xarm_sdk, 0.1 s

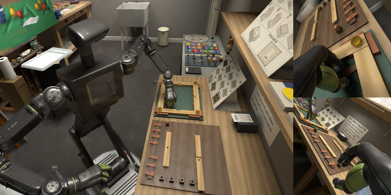R 382 -221 152, 8 50 -86, 14 85 51, 36, tips 15 22 124, 24 72 125, 6 72 125, -10 40 66, -22 39 59. L 190 450 28, 7 4 -100, -75 66 -3, 8, tips 14 -31 124, 15 -65 126, 6 -44 69, -10 -41 61, -22 -40 55. Base. Camera 840 -385 926, -57 54 -61, 70 71 -3
right.set_servo_cartesian([382.4, -221.0, 152.1, 149.5, -0.2, 171.0])
right.set_gripper_position(316)
right.move_thumb(15.1, 21.6, 124.0)
right.move_index(23.7, 72.5, 125.1)
right.move_middle(6.0, 72.2, 125.2)
right.move_ring(-10.0, 40.2, 65.7)
right.move_little(-21.7, 38.9, 59.3)
left.set_servo_cartesian([190.3, 450.5, 27.6, -178.5, 4.6, -131.1])
left.set_gripper_position(73)
left.move_thumb(13.8, -30.9, 124.5)
left.move_index(15.2, -64.6, 125.8)
left.move_middle(6.5, -43.7, 68.7)
left.move_ring(-9.7, -40.9, 60.6)
left.move_little(-21.5, -39.7, 54.9)
base.move(0.0, 0.0, 0.0)

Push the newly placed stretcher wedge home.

right.set_servo_cartesian([382.3, -221.2, 152.2, 149.5, -0.2, 171.0])
right.set_gripper_position(315)
right.move_thumb(15.0, 21.7, 124.0)
right.move_index(23.7, 72.7, 125.1)
right.move_middle(6.0, 72.9, 125.2)
right.move_ring(-10.0, 40.3, 65.8)
right.move_little(-21.4, 38.9, 59.4)
left.set_servo_cartesian([187.1, 447.9, 26.9, -178.5, 4.5, -131.1])
left.set_gripper_position(0)
left.move_thumb(15.8, -37.0, 122.9)
left.move_index(15.8, -59.6, 124.1)
left.move_middle(6.4, -43.6, 68.9)
left.move_ring(-9.8, -40.6, 60.8)
left.move_little(-21.3, -39.6, 54.8)
base.move(0.1, -0.1, 0.0)
